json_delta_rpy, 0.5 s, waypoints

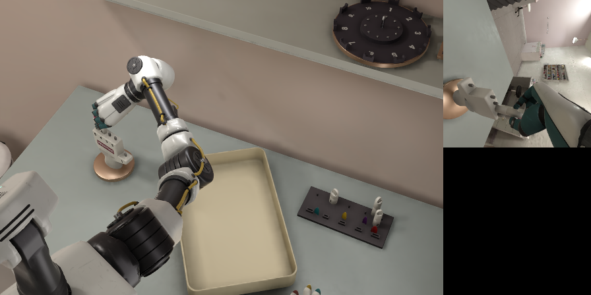R 542 -460 1021, 68 12 -72, -19 98 -1, 8, tips 13 30 124, 16 61 125, 7 45 63, -10 43 56, -22 42 51. Base. Camera -495 101 2290, 45 -44 -78, -71 -71 -1

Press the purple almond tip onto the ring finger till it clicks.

{"arm": {"position": {"x": -40.3, "y": -37.0, "z": -20.8}, "rotation": {"roll": -10.6, "pitch": 9.7, "yaw": -17.9}, "grip": 0.03, "thumb": {"thumb_x": 1.5, "thumb_y": 3.4, "thumb_z": -1.3}, "index": {"index_x": -0.3, "index_y": -0.6, "index_z": -1.2}, "middle": {"middle_x": -1.1, "middle_y": -1.4, "middle_z": 11.4}, "ring": {"ring_x": 0.1, "ring_y": -3.0, "ring_z": 9.7}, "little": {"little_x": 1.2, "little_y": -3.0, "little_z": 8.2}}, "base": {"forward": 0.1, "left": 0.0, "turn_left": 0.0}}
